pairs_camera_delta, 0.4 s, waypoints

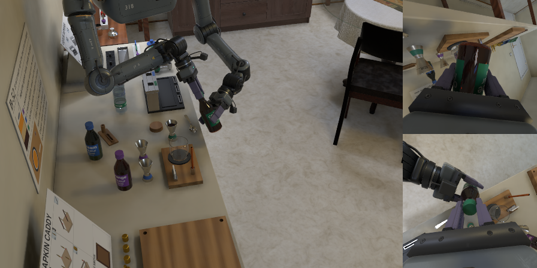R -7 -158 1857, 44 85 30, -12 38 -92, 31. L 26 -57 1881, -50 76 -41, 60 -2 -80, 62. Base. Camera 1251, -3 -78 -62

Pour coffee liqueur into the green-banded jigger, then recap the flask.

R: position x=+1 y=+1 z=+0 rotation rx=+0.7 ry=+1.3 rz=+0.5 grip=-11 | L: position x=+0 y=-2 z=-2 rotation rx=-1.1 ry=-0.5 rz=-1.0 grip=-21 | base forward=+0 left=+0 turn_left=+0.0
